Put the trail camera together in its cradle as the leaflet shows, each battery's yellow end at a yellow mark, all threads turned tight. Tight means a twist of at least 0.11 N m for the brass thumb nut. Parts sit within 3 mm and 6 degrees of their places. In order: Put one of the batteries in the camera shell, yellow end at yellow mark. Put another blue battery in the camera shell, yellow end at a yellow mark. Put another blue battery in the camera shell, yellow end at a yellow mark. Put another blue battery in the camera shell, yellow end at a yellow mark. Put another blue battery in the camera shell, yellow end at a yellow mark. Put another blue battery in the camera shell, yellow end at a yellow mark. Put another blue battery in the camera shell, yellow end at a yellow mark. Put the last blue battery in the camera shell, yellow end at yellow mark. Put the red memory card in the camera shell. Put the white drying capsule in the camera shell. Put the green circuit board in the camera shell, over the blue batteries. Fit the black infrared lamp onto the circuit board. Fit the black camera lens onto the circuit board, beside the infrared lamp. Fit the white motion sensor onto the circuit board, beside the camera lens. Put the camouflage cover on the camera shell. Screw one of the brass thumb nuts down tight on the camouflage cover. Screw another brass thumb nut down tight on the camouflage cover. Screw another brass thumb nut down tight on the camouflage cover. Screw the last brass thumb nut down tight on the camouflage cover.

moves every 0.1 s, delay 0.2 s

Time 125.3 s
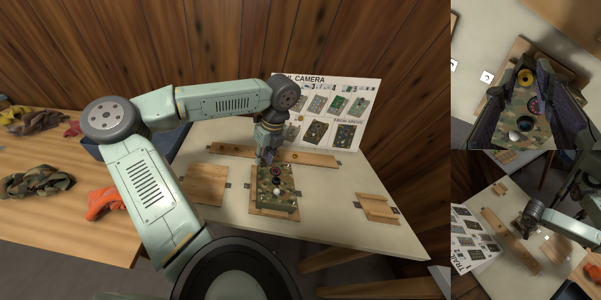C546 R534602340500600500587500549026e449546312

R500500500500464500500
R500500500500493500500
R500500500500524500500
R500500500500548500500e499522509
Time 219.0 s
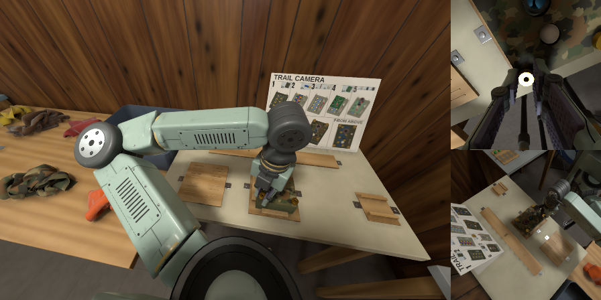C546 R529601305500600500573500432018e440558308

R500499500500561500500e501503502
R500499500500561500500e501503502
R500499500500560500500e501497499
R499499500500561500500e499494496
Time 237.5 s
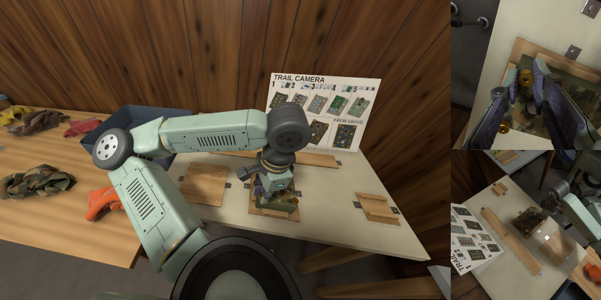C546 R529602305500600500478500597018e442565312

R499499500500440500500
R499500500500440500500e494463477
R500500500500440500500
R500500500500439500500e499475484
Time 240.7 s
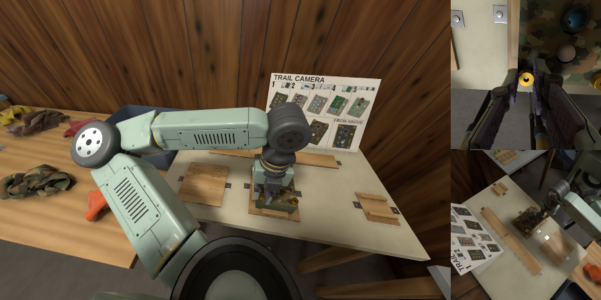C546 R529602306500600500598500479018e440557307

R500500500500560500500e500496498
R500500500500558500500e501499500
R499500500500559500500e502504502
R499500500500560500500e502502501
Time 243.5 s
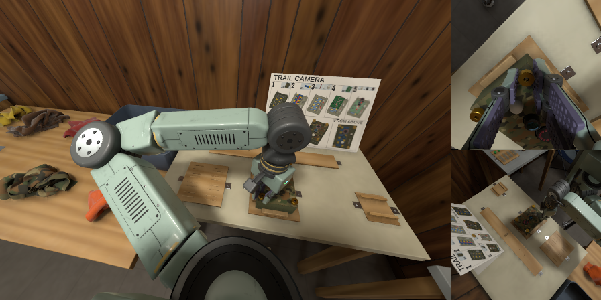C546 R529602305500600500439500579018e439557307

hold
R499499500500507501500
R499499500500514501500
R499499500500516500500
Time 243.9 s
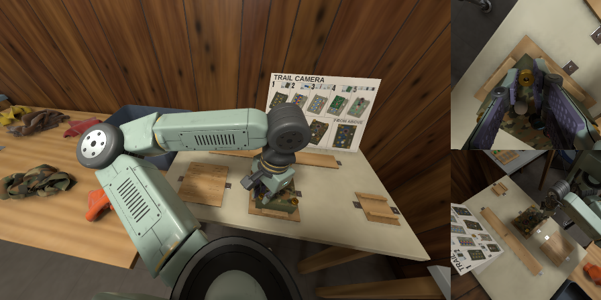C546 R529602305500600500446500584018e440559308

R499499500500516500500
R499499500500517500500
R500499501500516500500e502507504
R500499501500510500500
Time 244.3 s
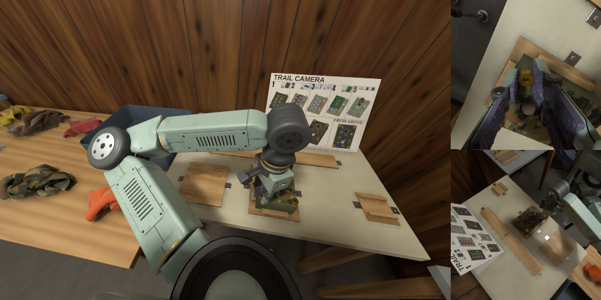C546 R529602305500600500468500595018e441563311

hold
R500500500500497500500
R500500500500497500500
hold
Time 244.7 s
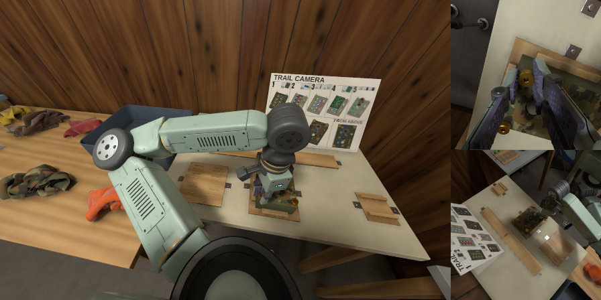C546 R529602305500600500479500598018e442565312

hold
hold
R500499500500506500500
R500499500500511500500
R500499500500509500500
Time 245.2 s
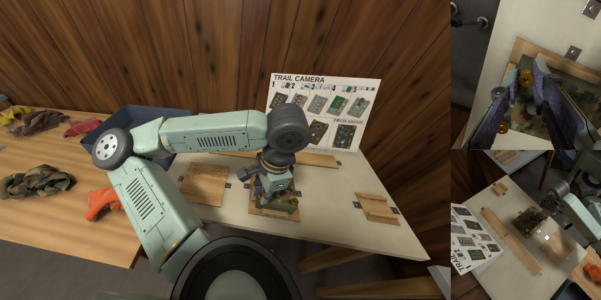C546 R529602305500600500478500597018e442565312

hold
R500498500500501500500
hold
hold
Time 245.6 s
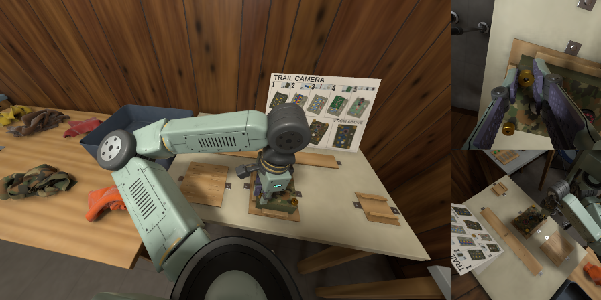C546 R529602305500600500488500599018e442567313

R500499499500503500500
R500499499500505500500
R500499500500504500500
hold
hold
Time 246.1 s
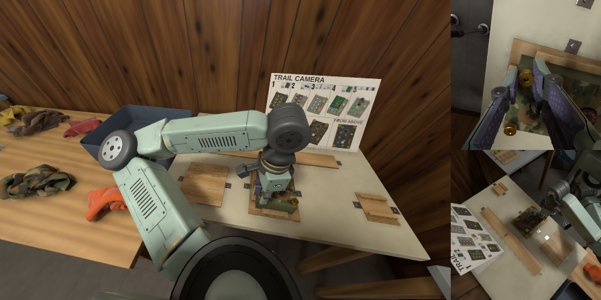C546 R529602305500600500491500600018e443567313

R500499500500500500510
hold
hold
hold
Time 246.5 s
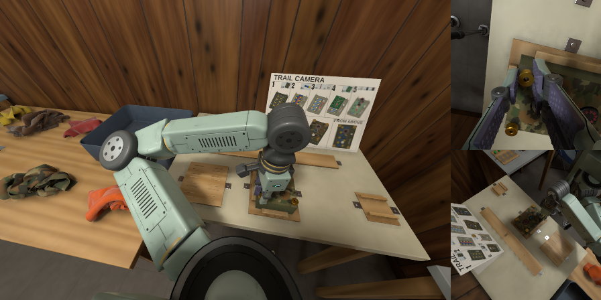C546 R529602305500600499493501600018e443568313

R500498500
R500489499
R499477498500500500517
R498462491
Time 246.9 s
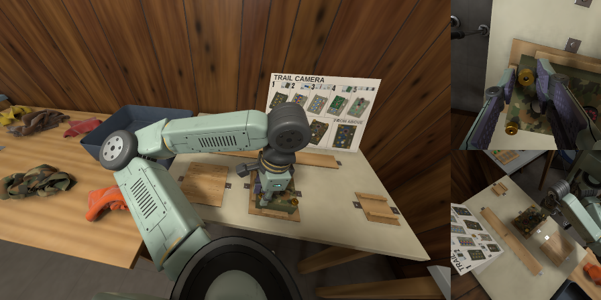C546 R529602305500600499493501600028e443567313

R497452483e504467495
R496457478e502468492
R496471477e500476492
R497485483
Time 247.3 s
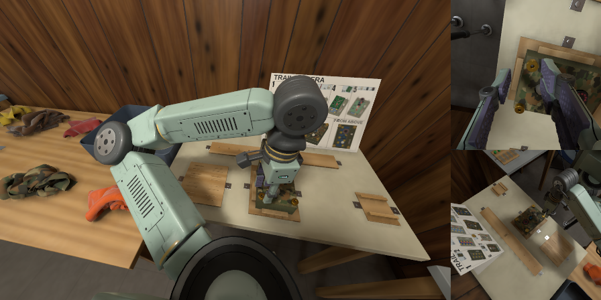C546 R528587302500600500493500600042e444558313

R498493491
R499497496
hold
hold
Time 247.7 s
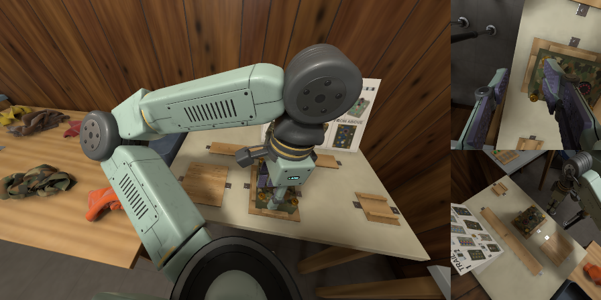C546 R527578295500600500493500600045e445551310

hold
hold
hold
R500501500
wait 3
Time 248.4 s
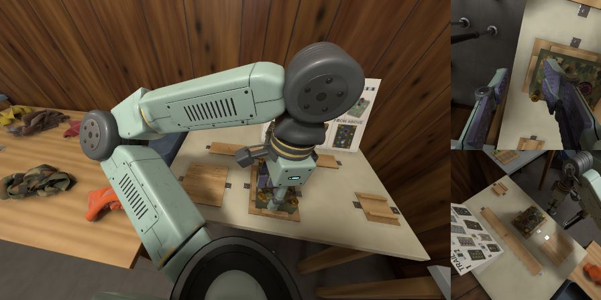C546 R527578294500600499493501600045e445551310

R500504503500490500483
R501509506500477500500
R501514510500464500500e487483477
R502517513501453500500e485474469
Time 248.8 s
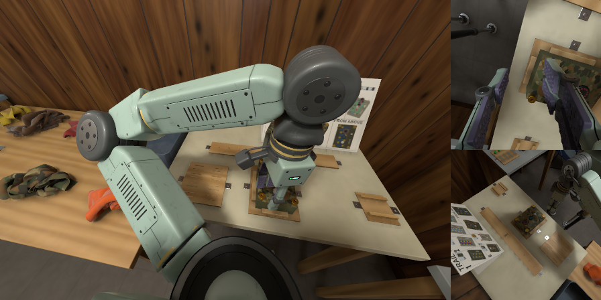C546 R527580295500600499483501598042e444550309

R502519514501447500500e488472468
R503520515501445500500e494484482
R503520515500446499500e498502499
R502520514501447499500e500513509
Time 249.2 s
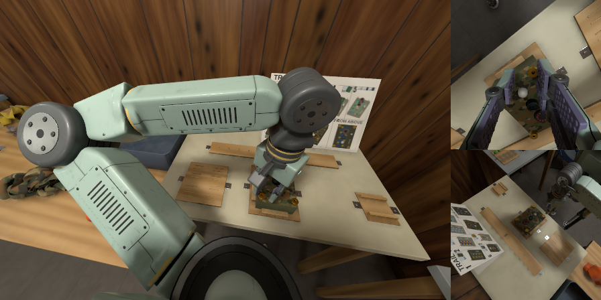C546 R528587301499600500424500564028e439541298

R501517509501460500500e499508505
R501513504501474500500
R501509502501487500500
R500508501
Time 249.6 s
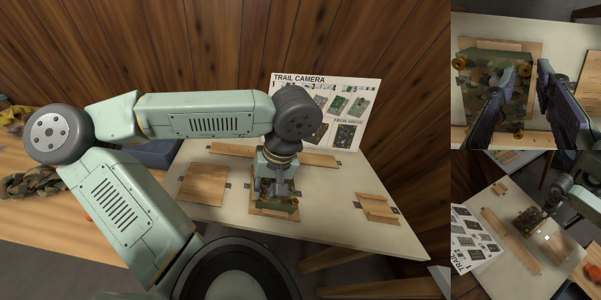C546 R528595305499600500400499503028e439542299

R500510500
R500512500
R500510500
R500506500500500500482
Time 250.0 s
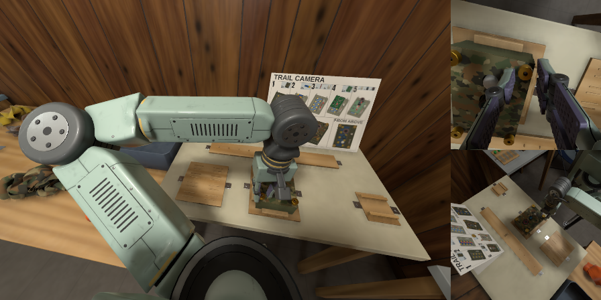C546 R529599306500600500400500496028e439542299

R500503500
hold
hold
hold
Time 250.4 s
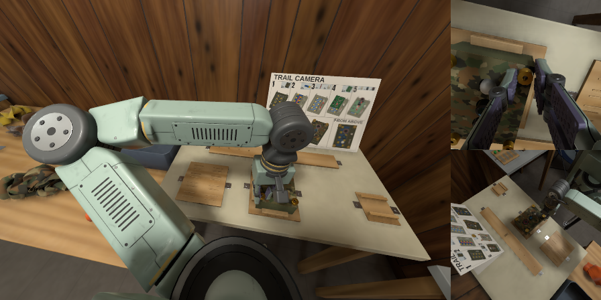C546 R529602306500600500400500496019e439543299

hold
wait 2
R499500500500505500500
R499500500500510500500
R499500500500512500500
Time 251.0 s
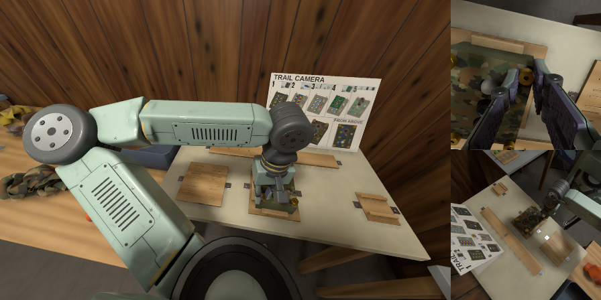C546 R529602306500600500400500496018e439543299

R499500500500512500500
R500500500500497500500
hold
hold
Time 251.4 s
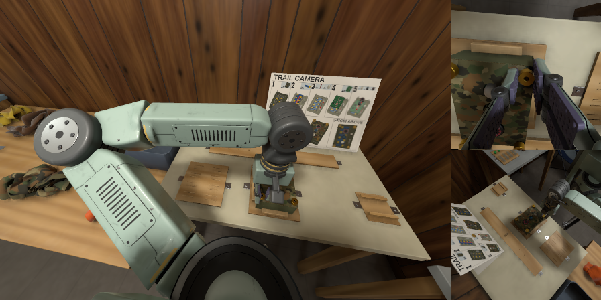C546 R529602305501600500401501510018e438546301

hold
hold
R500500500500506500500
R500500500500511500500
R500500500500509500500
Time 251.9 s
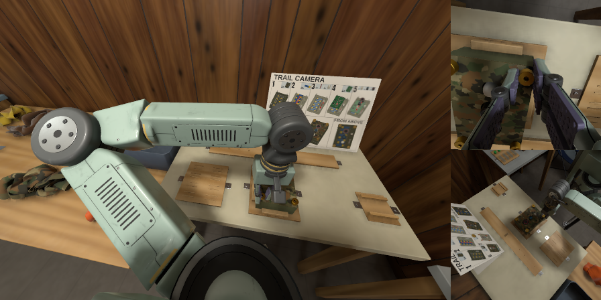C546 R529602305500600500400500504018e438545300

hold
hold
hold
hold
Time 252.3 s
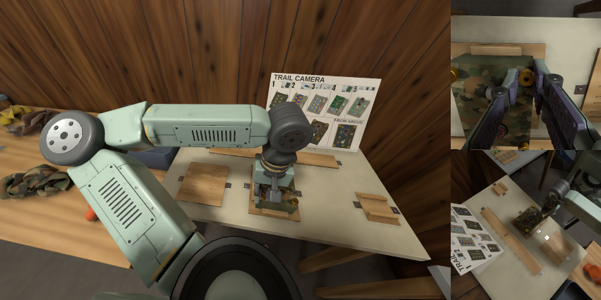C546 R529602305500600500401500514018e438547302

R500499501
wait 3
R500499500500507500500
R500499500500514500500
R500499500501517500500
R500499501501517500500e501507505
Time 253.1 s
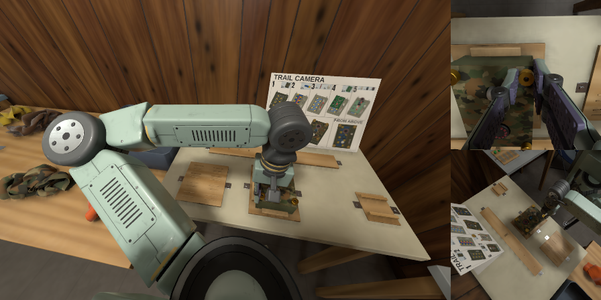C546 R529602305500600500402500520018e438548302

R500499501500513500500
R500499500500508500500
R500499500500506500500
R500499500500506500500
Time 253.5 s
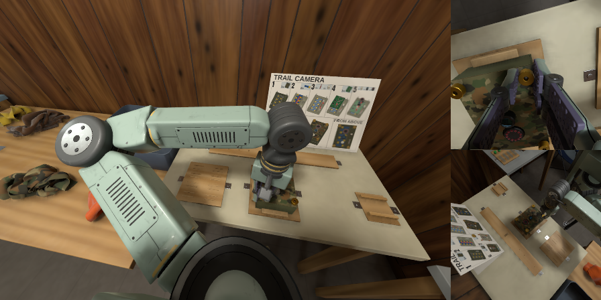C546 R529602306500600500408500540018e439552305

R500499500500506500500
R500499500500506500500
R500499500500508500500
R500500500500510500500
